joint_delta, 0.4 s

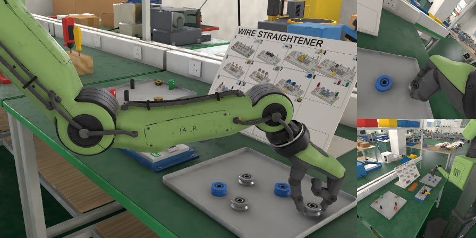R joints 31 0 68 -63 1, 661 -158 23, 0 0 -100, 100 -1 0, 14, tips 15 26 124, 15 67 125, 6 44 67, -10 40 59. Torso joints 732. Base. Camera 372 -762 423, 6 93 -35, 100 -7 1

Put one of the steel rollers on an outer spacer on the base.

R497513603399520486t501516496i502483496m500501496r500501499 B500500500
